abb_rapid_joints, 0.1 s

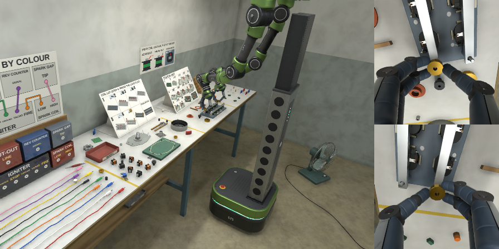R joints -13 10 63 -4 -112 -5, 429 -149 63, 2 -1 -100, 95 31 1, 17, tips 0 -18 145, 12 16 146, -12 15 146. L joints -21 12 60 4 -111 6, 421 85 62, 2 -1 -100, -96 26 -2, 17, tips 0 17 145, 12 -19 146, -12 -15 146. Torso joints 844. Base. Camera -472 1907 914, 44 -78 -45, -84 -53 9
T_ROB_R: MoveAbsJ [-13.2,10.4,62.6,-4.3,-112.0,-4.9], vmax, fine, tool0;
T_ROB_R: g_MoveTo 16.8;
T_ROB_R: Set_thumb [0.0,-18.4,145.3];
T_ROB_R: Set_index [11.5,15.9,145.9];
T_ROB_R: Set_middle [-11.5,15.2,146.3];
T_ROB_L: MoveAbsJ [-20.9,12.1,60.3,3.9,-111.0,5.7], vmax, fine, tool0;
T_ROB_L: g_MoveTo 16.8;
T_ROB_L: Set_thumb [0.0,16.8,144.6];
T_ROB_L: Set_index [11.5,-19.1,145.8];
T_ROB_L: Set_middle [-11.5,-15.1,145.9];
Set_torso [843.8];
Set_base [0.0,0.0,0.0];

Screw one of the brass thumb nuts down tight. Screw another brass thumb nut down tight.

T_ROB_R: MoveAbsJ [-6.7,8.8,64.6,19.2,-108.4,29.7], vmax, fine, tool0;
T_ROB_R: g_MoveTo 2.3;
T_ROB_R: Set_thumb [0.0,-9.2,142.6];
T_ROB_R: Set_index [11.5,11.9,145.2];
T_ROB_R: Set_middle [-11.5,9.4,144.5];
T_ROB_L: MoveAbsJ [-27.8,11.2,61.6,-19.0,-107.7,-28.4], vmax, fine, tool0;
T_ROB_L: g_MoveTo 2.1;
T_ROB_L: Set_thumb [0.0,9.2,142.4];
T_ROB_L: Set_index [11.5,-16.9,145.1];
T_ROB_L: Set_middle [-11.5,-9.7,144.2];
Set_base [0.0,-0.3,0.0];
